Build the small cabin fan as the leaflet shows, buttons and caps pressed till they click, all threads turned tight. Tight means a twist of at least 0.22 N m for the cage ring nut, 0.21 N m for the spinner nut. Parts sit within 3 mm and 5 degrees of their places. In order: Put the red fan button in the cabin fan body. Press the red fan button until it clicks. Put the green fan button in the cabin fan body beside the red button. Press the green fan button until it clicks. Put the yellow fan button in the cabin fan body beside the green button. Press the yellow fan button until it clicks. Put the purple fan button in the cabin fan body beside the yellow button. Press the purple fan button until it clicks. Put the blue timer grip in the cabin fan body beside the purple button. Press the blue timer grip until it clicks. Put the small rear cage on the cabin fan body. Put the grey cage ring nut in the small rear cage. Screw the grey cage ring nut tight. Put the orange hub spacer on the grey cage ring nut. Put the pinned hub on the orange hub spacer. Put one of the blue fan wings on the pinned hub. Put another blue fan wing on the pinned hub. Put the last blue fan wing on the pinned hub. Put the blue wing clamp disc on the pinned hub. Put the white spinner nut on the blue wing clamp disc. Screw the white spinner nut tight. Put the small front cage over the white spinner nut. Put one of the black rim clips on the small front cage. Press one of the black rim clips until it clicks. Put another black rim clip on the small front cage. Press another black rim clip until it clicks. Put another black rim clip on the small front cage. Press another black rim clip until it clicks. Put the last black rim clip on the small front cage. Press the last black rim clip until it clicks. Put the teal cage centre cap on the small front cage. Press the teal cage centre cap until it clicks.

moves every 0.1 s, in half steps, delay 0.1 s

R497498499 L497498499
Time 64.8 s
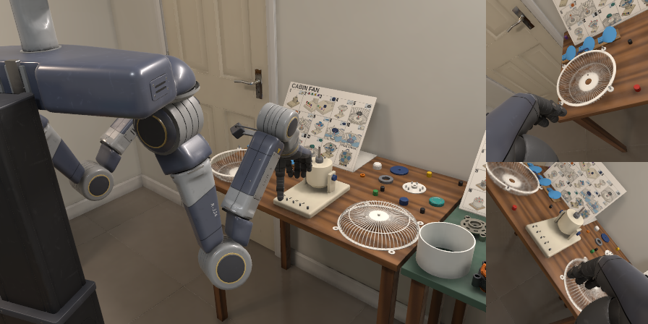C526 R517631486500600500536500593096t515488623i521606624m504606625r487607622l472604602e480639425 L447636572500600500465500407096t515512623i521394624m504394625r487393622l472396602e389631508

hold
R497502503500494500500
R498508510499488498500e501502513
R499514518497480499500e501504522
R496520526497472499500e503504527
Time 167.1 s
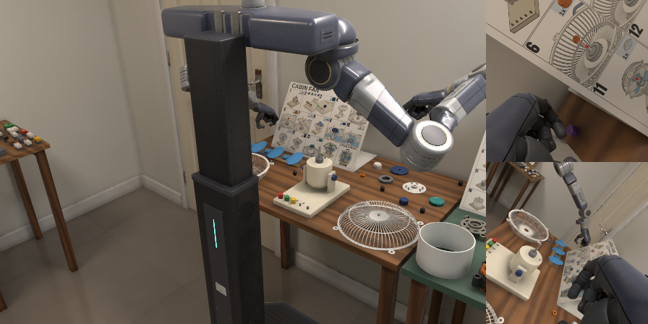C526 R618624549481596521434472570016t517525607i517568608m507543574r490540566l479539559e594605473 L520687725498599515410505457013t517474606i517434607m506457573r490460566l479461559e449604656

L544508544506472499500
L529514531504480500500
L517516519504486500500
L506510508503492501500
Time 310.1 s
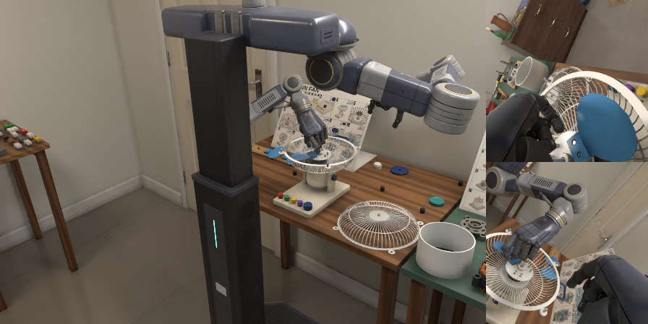C526 R601623570480596522434470569051t515502624i515592626m506543574r490540566l478539560e604582472 L550659591521597507474498596024t517480607i516426607m507457574r490460566l479461559e473644593

Le496502511
hold
hold
hold
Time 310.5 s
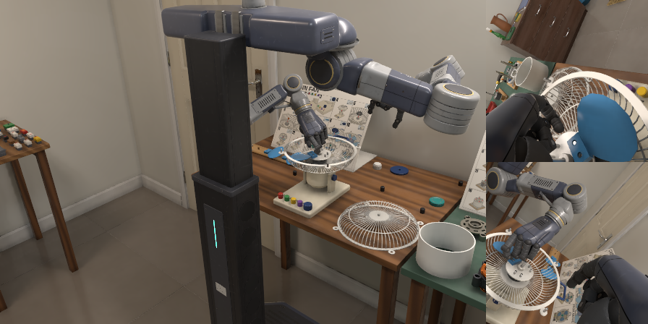C526 R601623570480596522434470569051t515502624i515592626m506543574r490540566l478539560e604582472 L550659591521597508473498596024t517480607i516426607m507457574r490460566l479461559e473644595

hold
Le497500508
hold
hold
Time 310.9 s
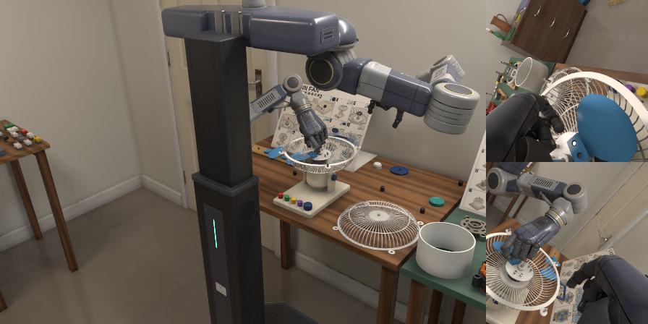C526 R601623570480596522434470569051t515502624i515592626m506543574r490540566l478539560e604582472 L550659591521597507474498596024t517480607i516426607m507457574r490460566l479461559e472644596

Le497500508
hold
Le495500509
hold
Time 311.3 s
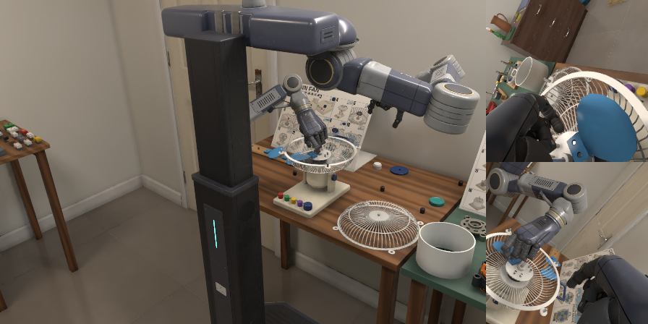C526 R601623570480596522434470569051t515502624i515592626m506543574r490540566l478539560e604582472 L550659591521597507474498596024t517480607i516426607m507457574r490460566l479461559e472643597

L495496504t500502500i500498500e498502516
L489482525500510500500e511498550
L481466556500522504500i500499500e524492584
L474472586499532507500
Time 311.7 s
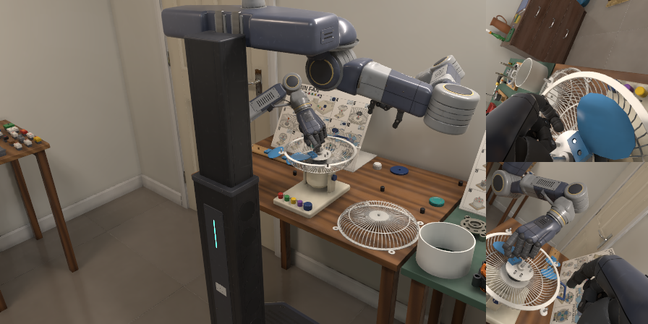C526 R601623570480596522434470569051t515502624i515592626m506543574r490540566l478539560e604582472 L549656595521598507479498598026t516482607i516424607m507457574r490460566l479461559e474643607

L472484604497536508500e518472606
L470496611497538508500e500456624
L470506611500538509500e487440630
L470518610502538510500e483426625
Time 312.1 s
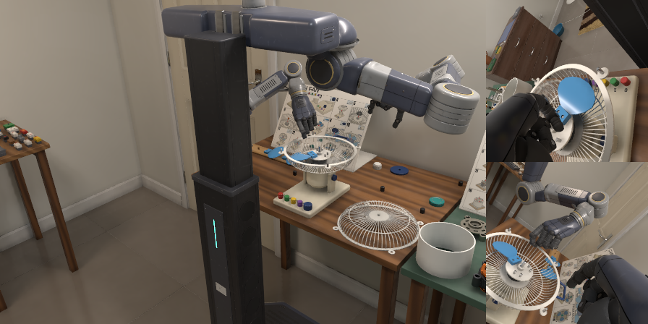C526 R601623570480596522434470569051t515502624i515592626m506543574r490540566l478539560e604582472 L543653617516599500506499600027t517482607i516424607m507457574r490460566l479461559e474634632

L473526608501538508500e485414616
L477536606501538508500e495404603
L480546603503536507500e510402587
L483556595503536507500e526410569
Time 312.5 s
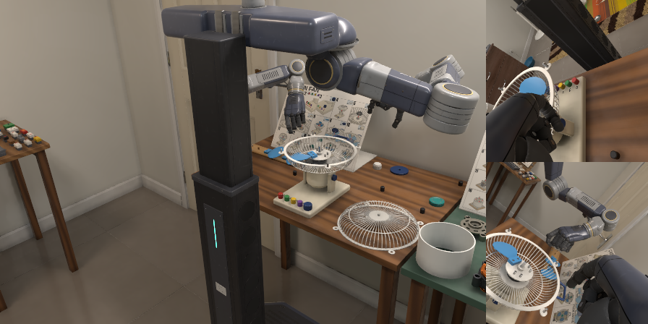C526 R600623570480596522434471569051t515502624i515592626m506543574r490540566l478539560e604582471 L537660641509600497535500594027t517482607i516424607m507457574r490460566l479461559e472614655

L486564587505536507500e544434544
L488570573505534507500e553468516
L491570554504530505500e554492498
L496566535503526503500e548504490
